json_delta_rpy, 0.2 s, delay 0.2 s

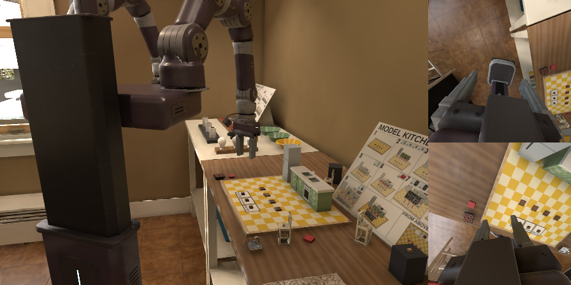R 378 -280 131, -1 -1 -100, -45 -89 1, 49. L 452 99 256, 0 0 -100, 0 -100 0, 94. Base. Camera -684 -540 493, 90 33 -28, 34 -94 -2

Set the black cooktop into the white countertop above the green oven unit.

{"right": {"position": {"x": 7.3, "y": 28.3, "z": -20.4}, "rotation": {"roll": 0.3, "pitch": 0.0, "yaw": 15.0}}, "left": {"position": {"x": -0.1, "y": 0.4, "z": 0.0}}}
